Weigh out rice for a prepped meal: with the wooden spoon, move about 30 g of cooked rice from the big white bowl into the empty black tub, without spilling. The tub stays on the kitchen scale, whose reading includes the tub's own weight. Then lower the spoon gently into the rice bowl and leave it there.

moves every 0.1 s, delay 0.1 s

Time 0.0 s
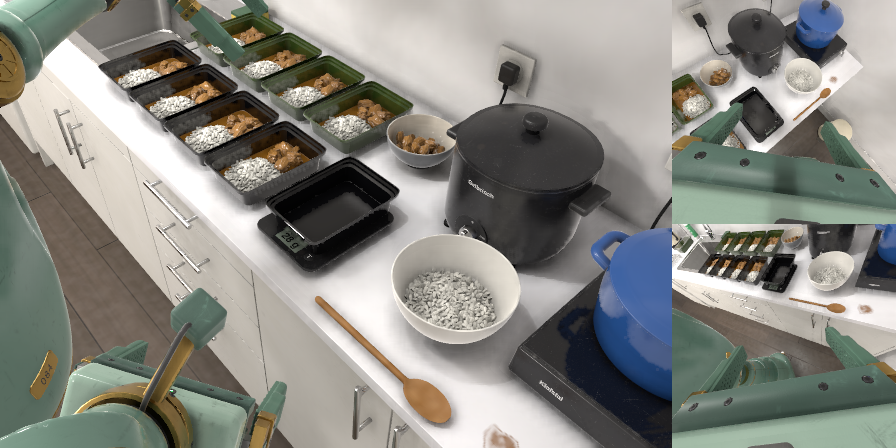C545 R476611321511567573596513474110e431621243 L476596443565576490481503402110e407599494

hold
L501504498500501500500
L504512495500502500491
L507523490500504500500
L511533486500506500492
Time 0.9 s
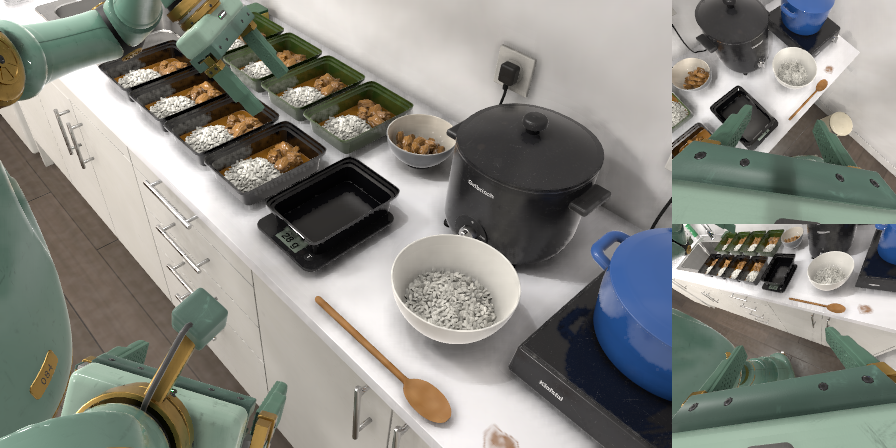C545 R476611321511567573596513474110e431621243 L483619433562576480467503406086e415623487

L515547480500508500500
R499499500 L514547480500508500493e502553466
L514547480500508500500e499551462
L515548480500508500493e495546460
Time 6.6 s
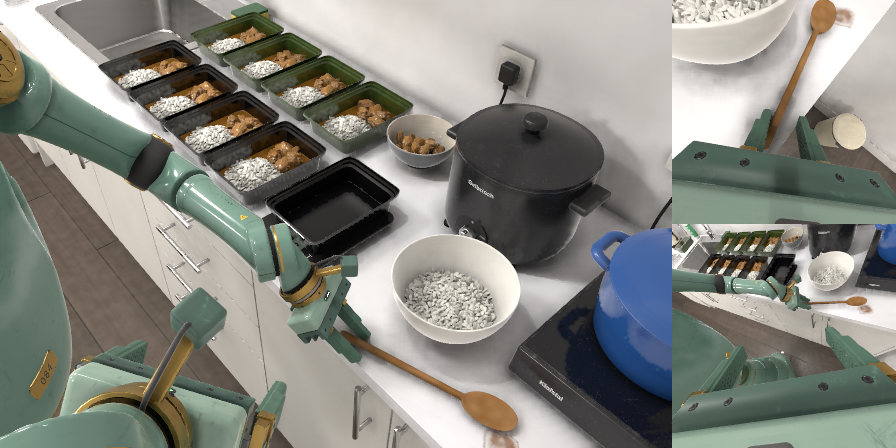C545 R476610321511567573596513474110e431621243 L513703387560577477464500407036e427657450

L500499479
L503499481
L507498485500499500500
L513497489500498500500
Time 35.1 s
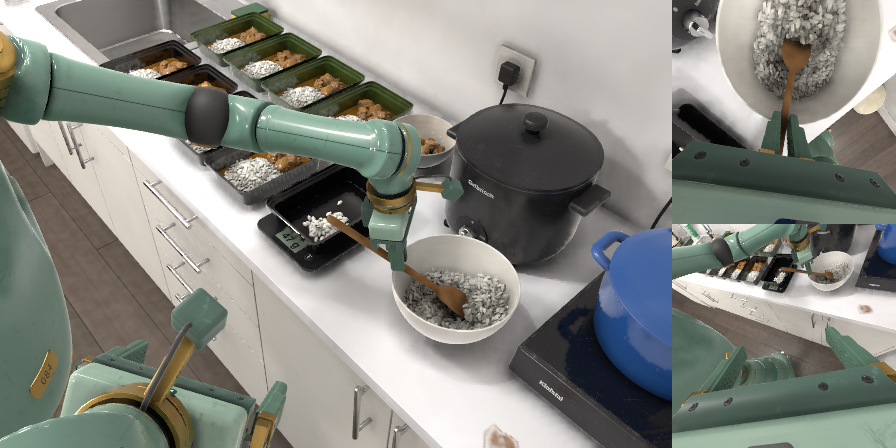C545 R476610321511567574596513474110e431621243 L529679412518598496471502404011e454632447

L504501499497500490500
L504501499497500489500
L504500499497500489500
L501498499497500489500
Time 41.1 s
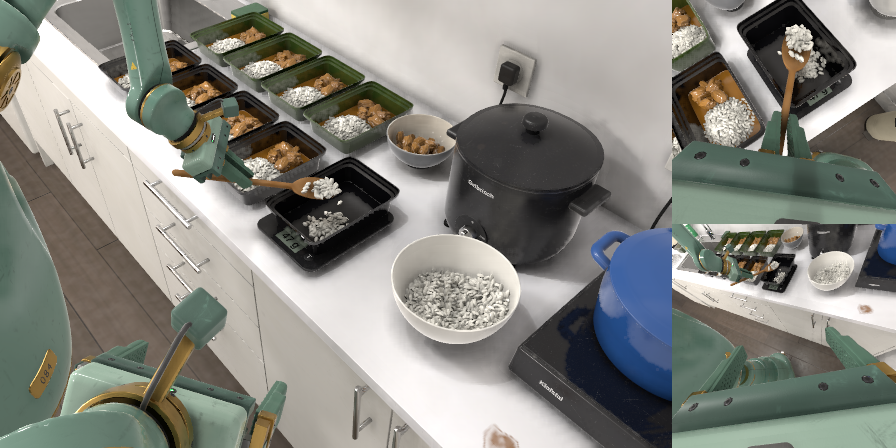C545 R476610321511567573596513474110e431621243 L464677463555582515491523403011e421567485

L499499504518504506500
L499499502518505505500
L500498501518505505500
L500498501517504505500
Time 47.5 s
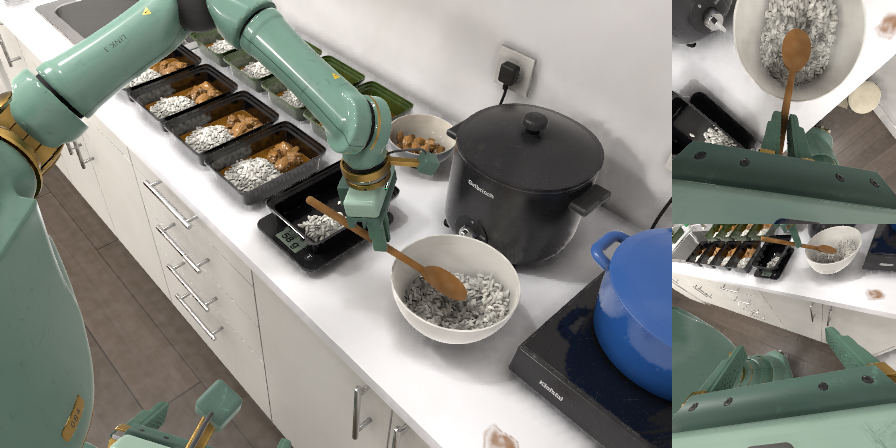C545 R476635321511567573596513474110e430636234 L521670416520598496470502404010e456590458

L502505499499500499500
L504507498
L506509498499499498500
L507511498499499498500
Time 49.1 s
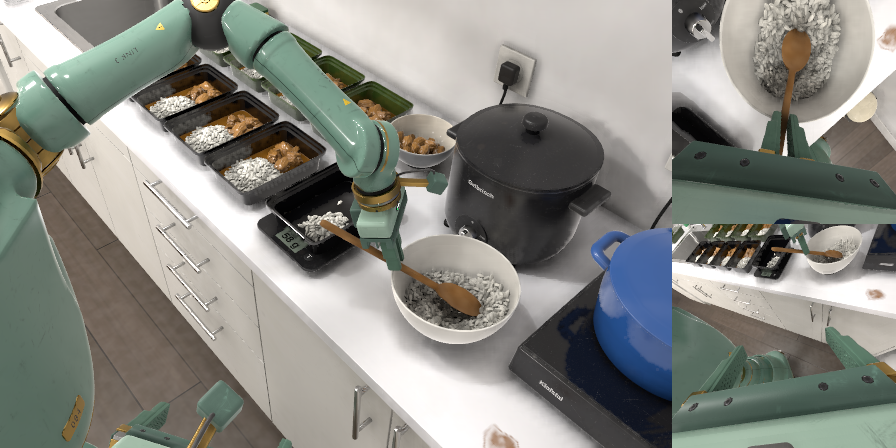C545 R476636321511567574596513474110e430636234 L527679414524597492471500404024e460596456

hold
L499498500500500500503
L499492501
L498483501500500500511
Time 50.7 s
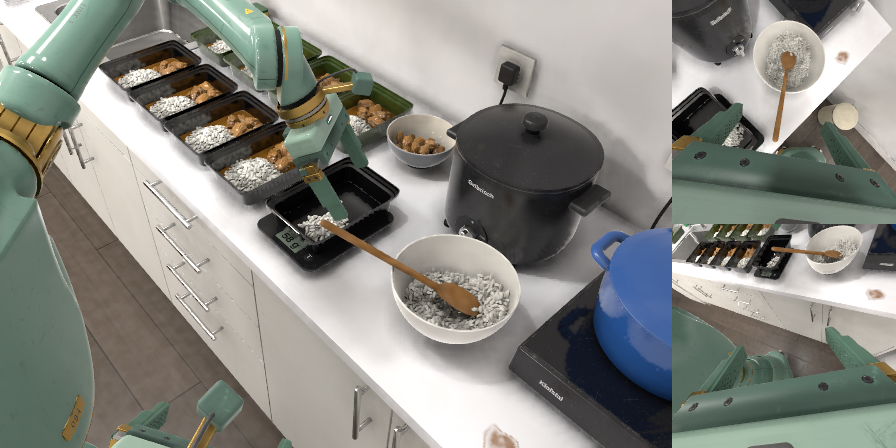C545 R476635321511567574596513474110e430636234 L510645419545588486471500404110e433584476

hold
hold
hold
hold
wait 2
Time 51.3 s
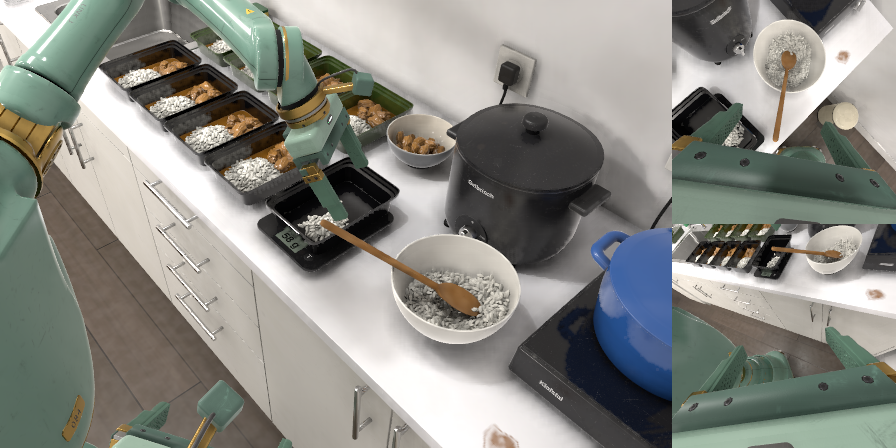C545 R476635321511567574596513474110e430636234 L509645419545588486471500404110e433584476

hold
hold
hold
hold
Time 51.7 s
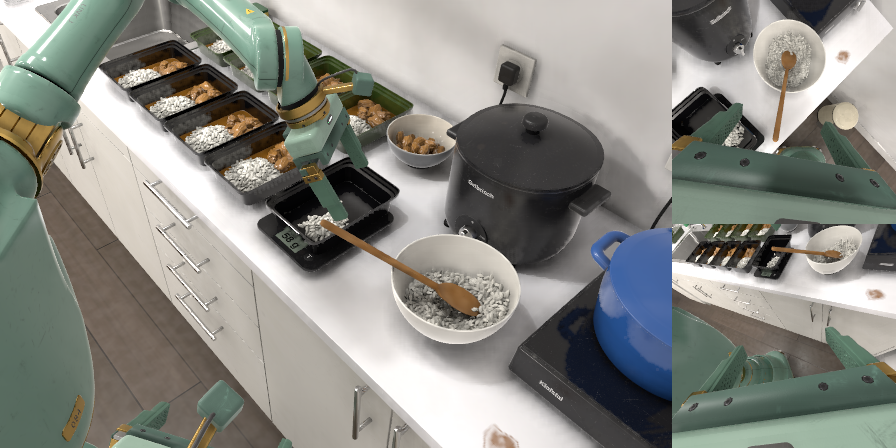C545 R476635321511567574596513474110e430636234 L509645419545588486471500404110e433584476

hold
hold
hold
hold
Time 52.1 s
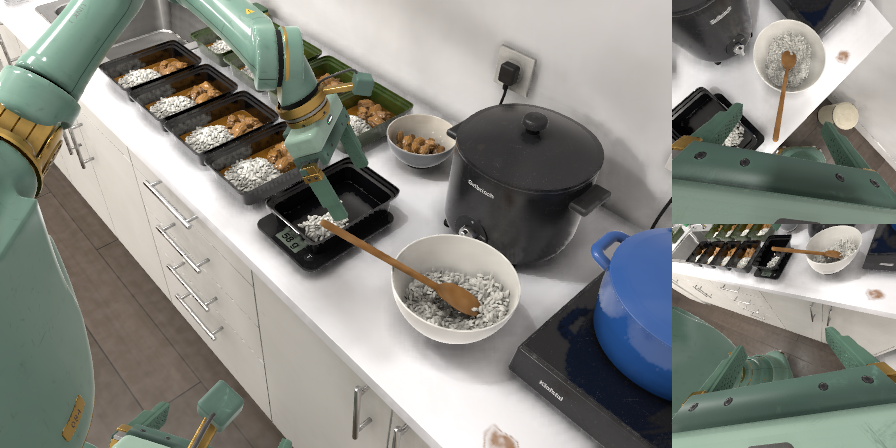C545 R476635321511567574596513474110e430636234 L509645419545588486471500404110e433584476

hold
hold
hold
hold
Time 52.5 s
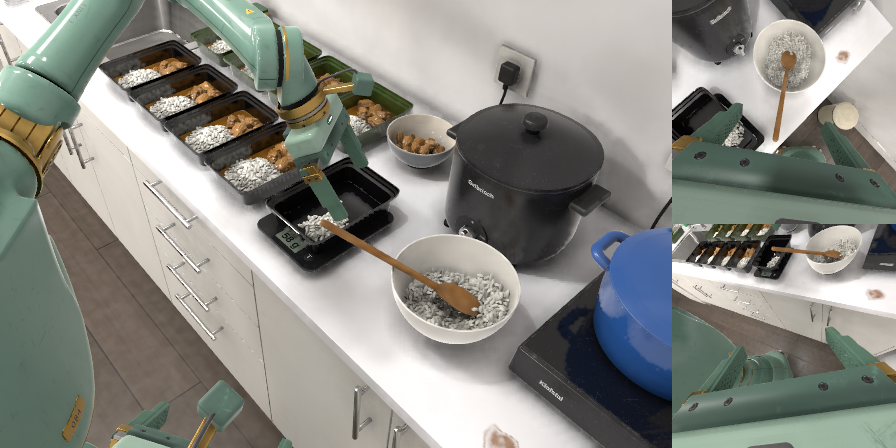C545 R476635321511567574596513474110e430636234 L509645419545588486471500404110e433584476

done
